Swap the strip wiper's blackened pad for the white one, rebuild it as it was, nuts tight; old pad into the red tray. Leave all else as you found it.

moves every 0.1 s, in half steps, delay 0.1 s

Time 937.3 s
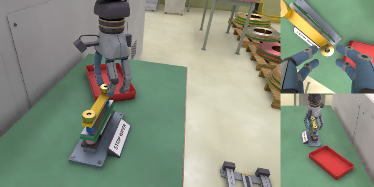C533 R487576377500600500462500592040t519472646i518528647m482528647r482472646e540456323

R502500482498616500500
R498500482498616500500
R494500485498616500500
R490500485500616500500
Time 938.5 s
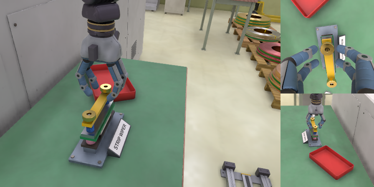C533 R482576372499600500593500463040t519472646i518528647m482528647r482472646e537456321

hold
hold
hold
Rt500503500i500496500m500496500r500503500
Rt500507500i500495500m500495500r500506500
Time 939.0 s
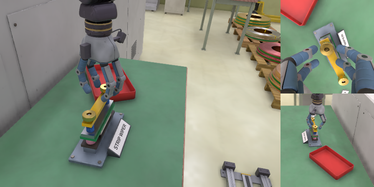C533 R481576372500600500583500445040t519472646i518528647m482528647r482472646e537456322

Rt500505500i500495500m500495500r500509500
Rt500505500i500495500m500495500r500504500
Rt500505500i500495500m500495500r500504500
Rt500502499i500497499m500497499
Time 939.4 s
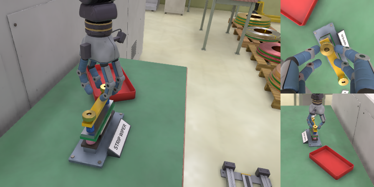C533 R481576372500600500583500445028t519478647i518522647m482522647r482479646e537456322

Rt500505498i500493497m500493497r500507498
Rt500509497i500486495m500488496r500512496
Rt500511496i500484494m500487495r500514495
Ri500485495
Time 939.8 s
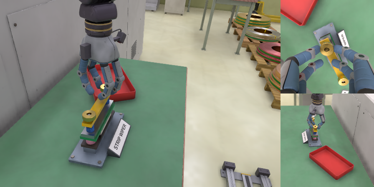C533 R481576372500600500583500445025t519479646i518520646m482515644r482485645e537456322

R500500500500496500500t500513496i500483495m500493498r500507498
R502500498500486500500
R504500498500470500500t500512496
R508500497500450500500
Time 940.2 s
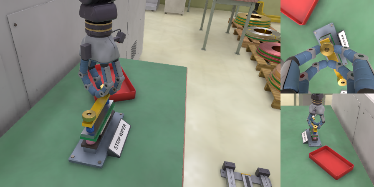C533 R481576372500600500587500450024t519480646i518520646m482507642r482494642e537456321

R512500497500426502500t500511496i500485494m500499499r500502499
R514500498500402502500t499510497i500486495m500501500r500501500
R516500500502388500500t499509497i500488496r500499500
R517500504502382500500
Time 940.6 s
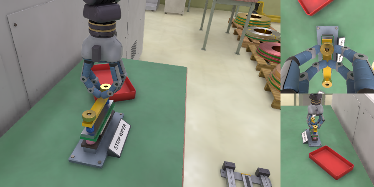C533 R483576371500600500600500504024t519480646i518521647m482508642r482493642e538455321

R517498508502380500500t499508497m500501500
R516498512500380500500t499508498m500501501r500499501
R512500513500380500500
R508500515500382502500t500509497i500486495m500499500r500501500
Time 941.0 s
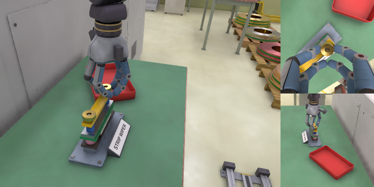C533 R487576373500600500565500576025t519480647i518521647m482509643r482492643e540455322

R506500515502382500500
R502500518502382500500t500506498i500490497m500502501r500498501
R500500516502380500500i500491497m500503501r500496501
R500500516500380500500t499505498i501492498m500504501r500495501
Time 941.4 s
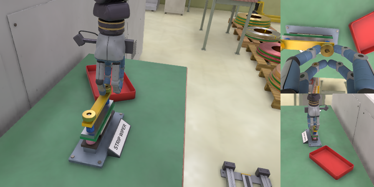C533 R487576376500600500488500599024t519480647i518520646m482509643r482492643e540455323

R492500515500380500500i501492498m500503501
R489500513500380500500i501490497m500501500r500499500
R487500512502382500500t499508497i501488496m500497499r500503499
R483500508502382500500t499506498i501490497m500499500r500501500
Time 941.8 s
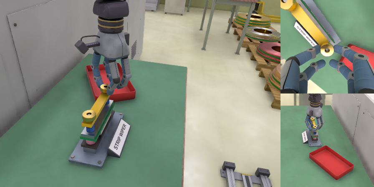C533 R486576379500600500419500558025t519480646i518521647m482512644r482488644e538457325

R483500506502382500500t499507498i501488496m500498499r500503499
R482500500500380500500t500505499i501492498m500502501r500498501
R482498500500380500500t500507498i501491497m500501500r500500501
R483500494500382500500t500506498i501493498m500503501r500498501
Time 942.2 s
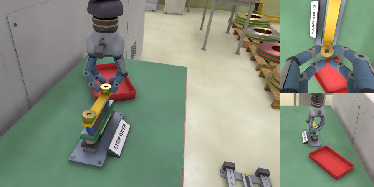C533 R482576380500600500402500479025t519479647i518520646m482511644r482489644e536458326

R485500490502382502500i501493498
R484500488502382502500t499507498i501492498m500501500
R490500485500380500500t499505498i501494498m500501500r500498500
R492500485500380500500t499507498i501493498m500499500r500500499
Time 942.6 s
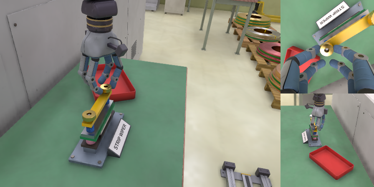C533 R480576378500600500449500414025t519479647i518520646m482513644r482488644e535458325

R496500482500382500500t499508497i501491497m500498499r500502499
R500500482502382502500t499506498i501492498m500500501r500501500
R502500482502394502500t499508498i501491498m500499500r500501500
R504498485500416500500t500506498i501493498m500501500r500499500
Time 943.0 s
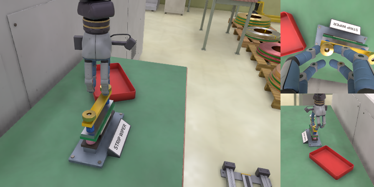C533 R479576375500600500519500402025t518480646i518520646m482512644r482489644e535458323

R503500492500444500500t500507498i501492498m500499500r500501500
R502500496500474500500t500508498i501491498m500499500
Ri501491498
R500500500i501492498
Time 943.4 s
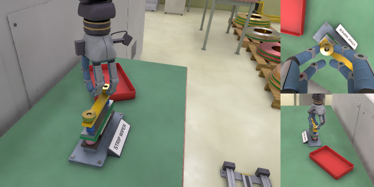C533 R480576373500600500558500419025t519479647i518520647m482511644r482489644e536457322

Ri501491497m500499499
R500500500500502500500t500504499i501496499
R500500500500508500500t500499500i500499500m500501500
R498500502500520500500i500501500r500499500
R496500504500536500500m500502501
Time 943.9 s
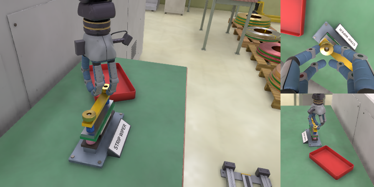C533 R480576373500600500555500416026t519478647i518520647m482511644r482490644e536457322

R497500508500560500500t500499500i500501500m500502501r500498500
R498500514498586500500i500501499m500502500r500498500
R500500516498604500500t500495500i500505500m500506501r500494501
R500502518498612500500t500493499i500507500m500513501r500487502
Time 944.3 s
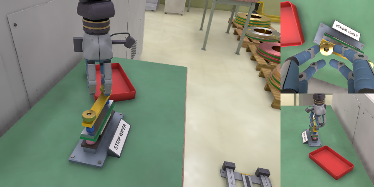C533 R479576375500600500519500402029t519476647i518521647m482513645r482488644e536457323

R504500516500614500500t500495499i500506500m500513502r500487502
R508502515498614498500t500499500r500489502
R512500513498614498500t500501500m500506501
R514502513498614500500
